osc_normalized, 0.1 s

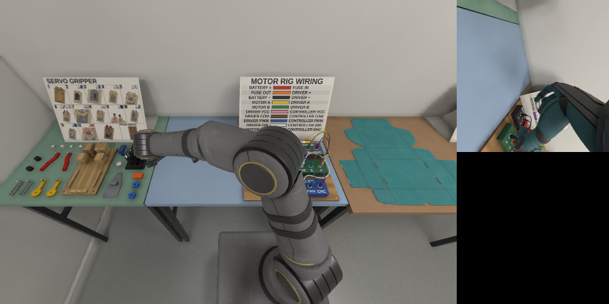R 413 259 194, 0 -57 -82, 100 0 -1, 36, tips 13 6 94, 13 73 96, 5 36 64. Base. Head 0 52. Camera 15 160 701, 62 0 -79, 0 -100 0

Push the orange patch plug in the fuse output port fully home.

[0.000, 0.000, 0.000, 0.000, 0.000, 0.000, -0.58, 0.003, -0.033, 0.005, 0.009, 0.026, 0.004, -0.001, 0.136, 0.078, 0.000, 0.000, 0.000, 0.000, 0.000]
